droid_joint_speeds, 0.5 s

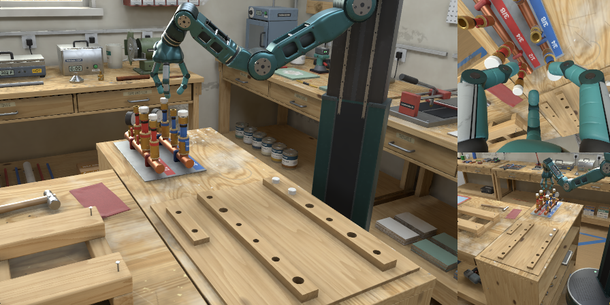R joints 50 52 77 -26 -97 -149, 410 -464 251, 0 0 -100, 3 100 0, 51, tips 0 -33 152, 29 17 152, -29 17 152. Torso joints 754. Base. Camera 1510 379 594, -81 -46 -37, -50 87 3

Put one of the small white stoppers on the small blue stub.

[-0.42, -0.36, 0.52, -0.04, -0.15, -0.05, 0.66, 0.000, 0.000, 0.000, 0.000, 0.000, 0.000, 0.000, 0.000, 0.000, 0.000, 0.000, 0.000, 0.000]
